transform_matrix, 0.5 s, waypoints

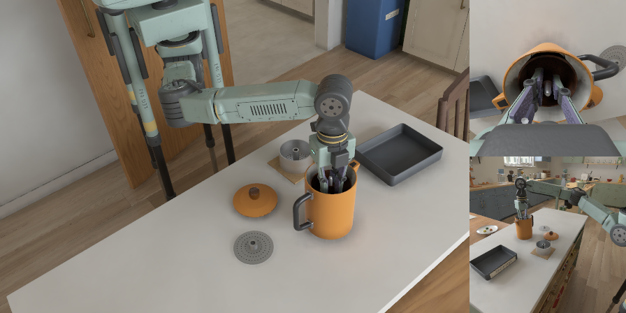R 822 128 127, 0 0 -100, -14 -99 0, 16. Base. Camera 1391 -292 854, -71 25 -66, 42 90 -12
matrix: 0.990 -0.143 0.003 0.822 -0.143 -0.990 0.000 0.128 0.003 0.000 -1.000 0.127; gripper: 0.016
base: 0.000 0.000 0.000

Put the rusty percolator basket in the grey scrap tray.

matrix: 0.990 -0.142 0.003 0.821 -0.142 -0.990 0.001 0.131 0.003 -0.001 -1.000 0.201; gripper: 0.000
